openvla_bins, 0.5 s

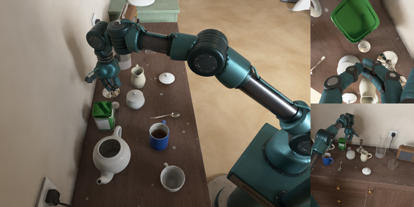R -183 -69 920, 0 64 77, -83 -43 36, 0, tips 0 -7 144, 35 101 131, 12 8 147, -12 5 147, -35 101 131. Camera 820, 0 -64 -77

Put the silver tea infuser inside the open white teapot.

125 151 157 128 129 129 55 128 117 128 128 128 127 128 138 128 128 140 128 128 128 127
